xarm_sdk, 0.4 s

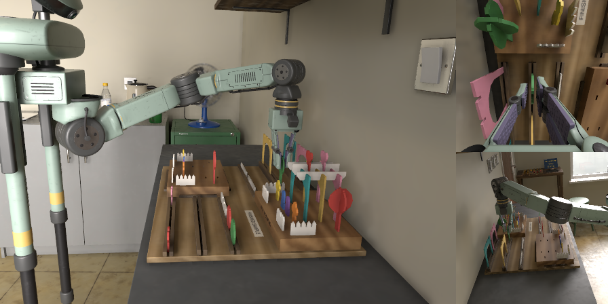R 792 -95 106, 0 0 -100, -100 1 0, 16. Base. Camera 501 -1075 386, 13 96 -25, 99 -13 3
arm.set_servo_cartesian([792.0, -95.3, 105.5, 179.9, 0.0, -90.6])
arm.set_gripper_position(113)
base.move(0.0, 0.0, 0.0)

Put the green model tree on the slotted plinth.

arm.set_servo_cartesian([792.0, -95.2, 99.3, 180.1, -0.1, -90.6])
arm.set_gripper_position(0)
base.move(-0.1, -0.2, 0.0)
